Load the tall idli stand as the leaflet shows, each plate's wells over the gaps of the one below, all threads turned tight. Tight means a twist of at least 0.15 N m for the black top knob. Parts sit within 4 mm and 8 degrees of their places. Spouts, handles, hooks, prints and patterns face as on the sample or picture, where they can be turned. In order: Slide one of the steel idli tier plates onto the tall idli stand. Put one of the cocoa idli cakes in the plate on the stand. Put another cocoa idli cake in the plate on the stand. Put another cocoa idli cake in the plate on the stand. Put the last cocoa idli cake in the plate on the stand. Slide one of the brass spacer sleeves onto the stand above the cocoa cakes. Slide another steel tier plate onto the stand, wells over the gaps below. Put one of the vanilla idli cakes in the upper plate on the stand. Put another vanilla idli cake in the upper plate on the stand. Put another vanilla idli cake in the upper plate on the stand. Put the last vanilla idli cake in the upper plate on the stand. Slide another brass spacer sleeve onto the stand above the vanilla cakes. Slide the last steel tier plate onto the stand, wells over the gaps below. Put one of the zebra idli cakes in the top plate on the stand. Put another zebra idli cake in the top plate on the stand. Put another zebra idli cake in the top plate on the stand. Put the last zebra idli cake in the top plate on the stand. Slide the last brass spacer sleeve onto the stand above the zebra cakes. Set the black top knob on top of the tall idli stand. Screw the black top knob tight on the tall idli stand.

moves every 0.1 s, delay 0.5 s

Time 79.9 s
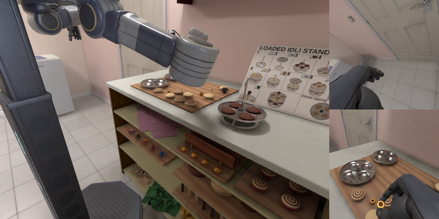C526 R516553455453587518535500594003t515533624i516559626m507544565r490541558l479540552e517518345 L358516546500600500499500400096t515512623i521394624m504394625r487393622l472396602e426480505

R538486467499502500500e499493496
R538486467499502500500e502491499
R539486468500503500500e504490501
R539486468500503500500e505489502
R538487467500502500500e508487505
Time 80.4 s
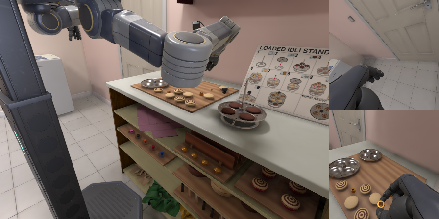C526 R538546436454586520539499592004t515533624i516559626m507545563r490542556l478541551e512516337 L358516546500600500499500400096t515512623i521394624m504394625r487393622l472396602e426480505

R537487467500502499500e511486508
R536490469499503499500e511488510
R533493472e512489513
R525498478500502500500e511492512
R517502485
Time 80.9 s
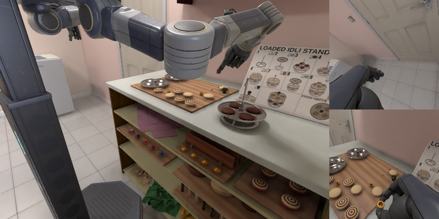C526 R560539418455586522544500590004t515533624i516559626m507545563r490542556l478541551e513511336 L358517546500600500499500400096t515512623i521394624m504394625r487393622l472396602e426480505

R509506491
R502507496
R499505499
Rt503512496i501489496r500501500
hold
